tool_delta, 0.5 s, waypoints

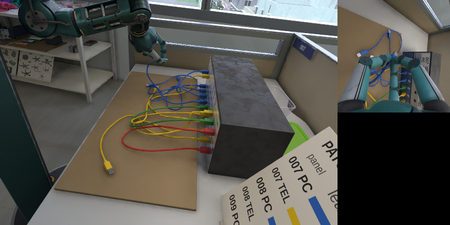R -7 290 798, 56 70 44, 81 -36 -46, 5, tips 0 -15 151, 3 2 150, -12 7 152. Base. Camera 442, 4 57 82, 100 -7 0

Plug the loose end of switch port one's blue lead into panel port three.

R453585498459477544495t499513493i498498499m513487491 B500500500
